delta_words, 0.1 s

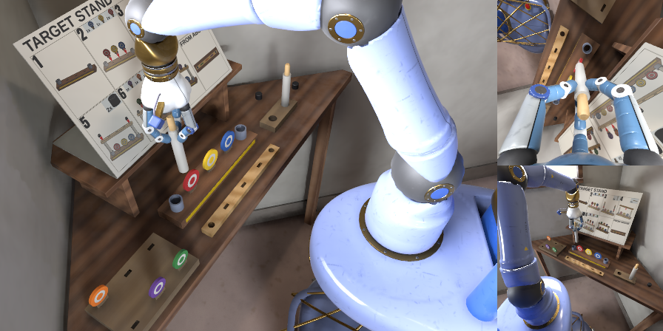R -153 589 599, 1 100 0, -85 1 53, 15, tips 0 -14 145, 15 9 145, -13 8 145. Base. Camera 1620, -1 75 66, 100 1 0

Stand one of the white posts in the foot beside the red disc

R left 21 down 31 near 26 tipaway 0 open 7t500526482i468479472m533481472 B500500500
